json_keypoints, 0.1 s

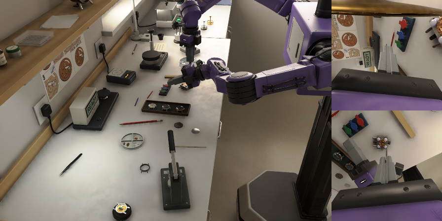R 539 -72 1046, 0 0 -100, -46 -89 0, 2. L 620 1 965, 92 -5 -39, -38 14 -92, 0. Base. Camera 446 1188 1674, 14 -80 -58, -99 -14 -4
{"right": {"points": [539.3, -72.2, 1166.0, 544.1, -62.8, 1046.0, 534.1, -81.9, 1046.0]}, "left": {"points": [509.2, 6.8, 1011.7, 615.8, 2.6, 955.9, 623.4, -0.1, 974.2]}, "base": [0.0, 0.0, 0.000]}

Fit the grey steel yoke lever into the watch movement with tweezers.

{"right": {"points": [544.3, -76.9, 1165.8, 546.9, -67.4, 1045.8, 541.4, -86.7, 1045.8]}, "left": {"points": [513.6, 3.2, 1009.6, 620.2, -1.0, 953.8, 627.8, -3.7, 972.1]}, "base": [-0.1, 0.0, 0.000]}
